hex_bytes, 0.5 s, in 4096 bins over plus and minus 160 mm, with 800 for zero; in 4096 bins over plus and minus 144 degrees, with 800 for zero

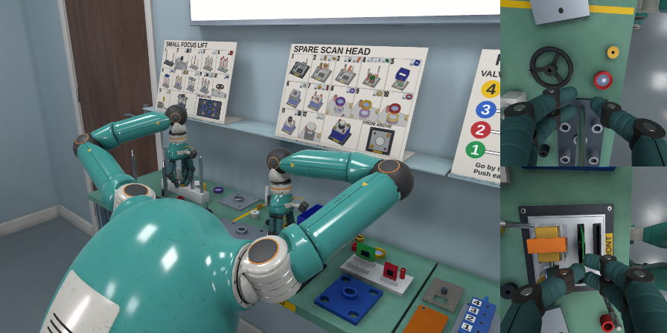R 98 557 915, 7 99 -15, -63 -7 -77, 0, tips 0 -7 145, 12 7 146, -12 6 146. L -239 495 1207, 0 100 -1, -65 0 -76, 14, tips 0 16 146, 12 -15 147, -12 -15 147. Base. Camera 651, 0 34 94, 100 0 0

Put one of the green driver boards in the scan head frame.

82680C739800800800FFF800800800800800800800800800800800800800800800E49800800800800800800800800800800800800
